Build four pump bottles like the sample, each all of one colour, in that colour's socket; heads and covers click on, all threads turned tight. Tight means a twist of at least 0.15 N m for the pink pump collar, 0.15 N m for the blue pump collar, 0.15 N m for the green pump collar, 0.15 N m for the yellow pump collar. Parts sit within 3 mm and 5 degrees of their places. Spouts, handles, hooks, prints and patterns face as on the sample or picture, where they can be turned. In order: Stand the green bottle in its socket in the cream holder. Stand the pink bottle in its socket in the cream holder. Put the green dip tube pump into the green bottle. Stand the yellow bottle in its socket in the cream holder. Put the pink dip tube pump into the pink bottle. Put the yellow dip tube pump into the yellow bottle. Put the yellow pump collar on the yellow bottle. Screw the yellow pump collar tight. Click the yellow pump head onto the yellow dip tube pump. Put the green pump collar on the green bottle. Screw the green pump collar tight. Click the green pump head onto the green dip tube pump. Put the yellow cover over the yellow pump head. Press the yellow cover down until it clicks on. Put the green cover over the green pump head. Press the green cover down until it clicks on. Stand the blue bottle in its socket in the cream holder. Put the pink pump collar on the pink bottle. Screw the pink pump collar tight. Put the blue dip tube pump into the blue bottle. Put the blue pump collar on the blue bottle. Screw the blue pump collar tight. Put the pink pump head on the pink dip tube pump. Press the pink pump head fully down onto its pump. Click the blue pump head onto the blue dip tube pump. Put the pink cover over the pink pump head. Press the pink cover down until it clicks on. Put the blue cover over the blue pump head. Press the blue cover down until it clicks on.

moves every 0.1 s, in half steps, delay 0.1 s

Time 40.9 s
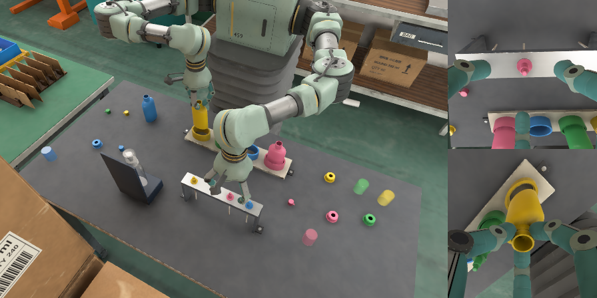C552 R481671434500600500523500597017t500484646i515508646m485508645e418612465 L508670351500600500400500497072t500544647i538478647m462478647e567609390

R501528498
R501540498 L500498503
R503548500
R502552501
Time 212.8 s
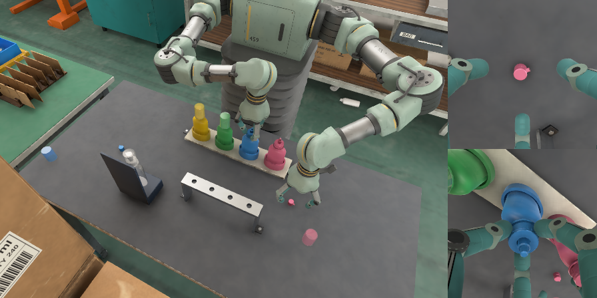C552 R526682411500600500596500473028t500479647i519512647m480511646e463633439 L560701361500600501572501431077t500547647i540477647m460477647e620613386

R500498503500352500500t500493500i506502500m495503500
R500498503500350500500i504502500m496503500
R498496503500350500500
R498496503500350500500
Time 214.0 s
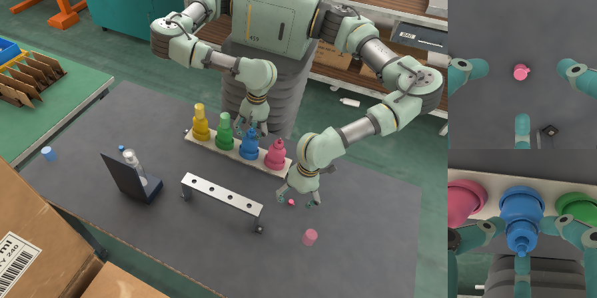C552 R526682411499600500428500569041t500472647i525514647m475515646e463611438 L560701361500600501572501431077t500547647i540477647m460477647e619613386

R499498502501350498500
R499496502501350498500
R500498503500350500500
R499498504500350500500
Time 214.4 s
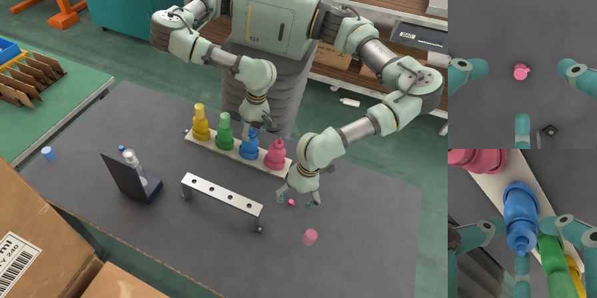C552 R526682411500600500401500487041t500472647i525514647m475515646e464606439 L560701361500600501572501431077t500547647i540477647m460477647e620613386

R499498504500350500500
R498496503500350500500
R500496503500350500500
R500498503500350500500
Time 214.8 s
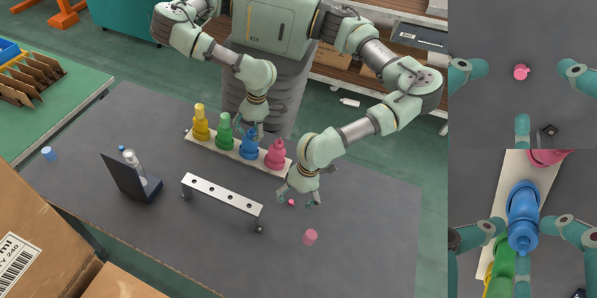C552 R526682411500600500448500415041t500472647i525514647m475515646e465601439 L560701361500600501572501431077t500547647i540477647m460477647e620613386

R500498503500354500500
R498498503500372500500
R498498503500396500500e503498500
R498498503500434500500
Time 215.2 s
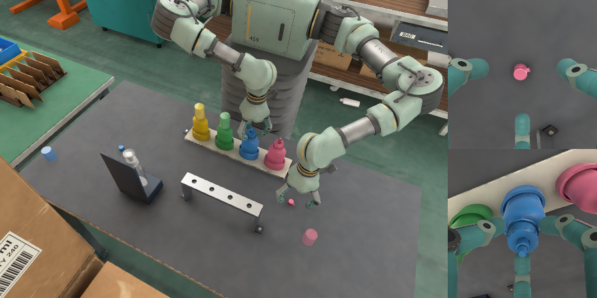C552 R526682411500600500531500405041t500472647i525514647m475515646e467597439 L560701361500600501572501431077t500547647i540477647m460477647e620613386

hold
hold
hold
hold
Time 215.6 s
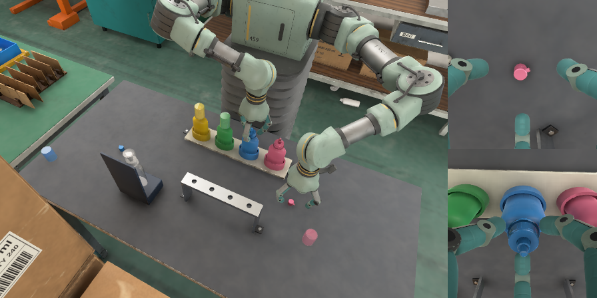C552 R526682411500600500557500418041t500472647i525514647m475515646e467597439 L560701361500600501572501431077t500547647i540477647m460477647e620613386

R500496503500494500500t500505500i495498500m504498500
R500496503500488500500
R500496503500486500500t500505500i496497500m504498500
R499498504t500505500i496497500m504498500
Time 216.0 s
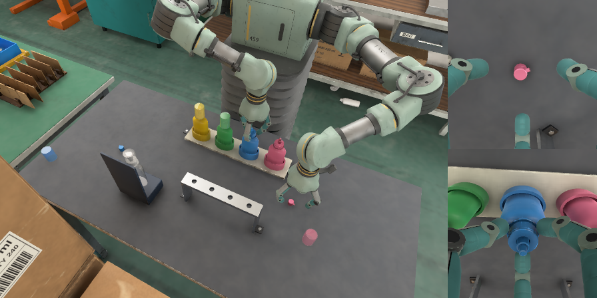C552 R526682411500600500560500420033t500476647i521512647m478513646e467597439 L560701361500600501572501431077t500547647i540477647m460477647e620613386

R499498504500512500500t500505500i496497500m504498500
R499498504500538500500t500505500i495497500m504497500
R498498503500580500500t500503499i496498498m503498499
R499500502500614500500t500509495i488493493m511493494
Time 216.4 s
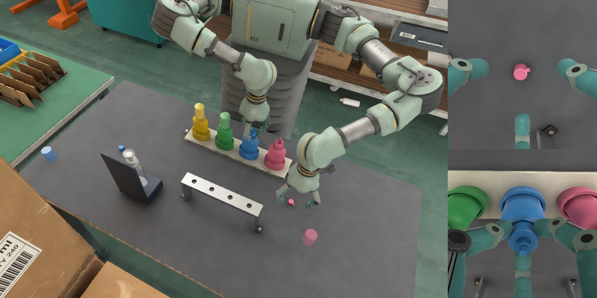C552 R526682411500600500552500414027t500480648i519511648m481512647e467597439 L560701361500600501572501431077t500547647i540477647m460477647e620613386

R499500502500638500500t500515492i481489489m518489490
R499498502499646502500t500517492i479489488m519488489
R498498503499648502500t500516492
R499498504499648502500e490528497
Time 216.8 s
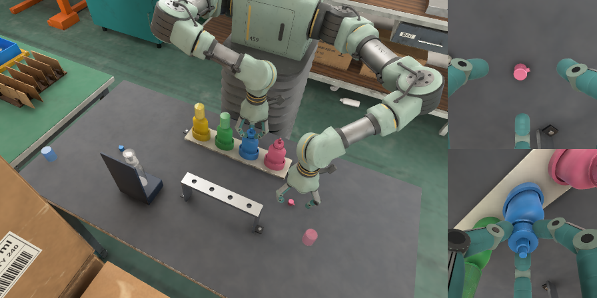C552 R526682411499600501475500403024t500481646i518510646m482511646e466599439 L560701361500600501572501431077t500547647i540477647m460477647e620613386

R499498504498648499500
R499498504498648499500t500515493i480488489
R499498504498648499500
R500498503499648502500
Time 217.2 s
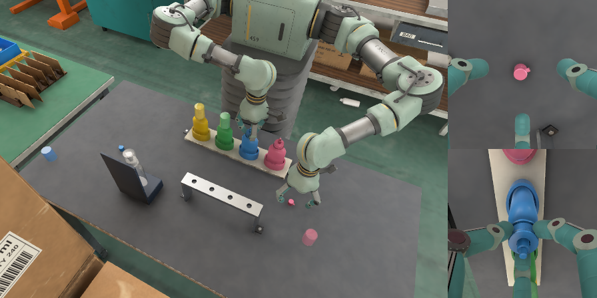C552 R526682411500600500409500458024t500481646i518510646m482511646e464604439 L560701361500600501572501431077t500547647i540477647m460477647e620613386

R500498503499648502500
R499498502499650502500
R498498503500650500500e491542499
R498498503500648500500
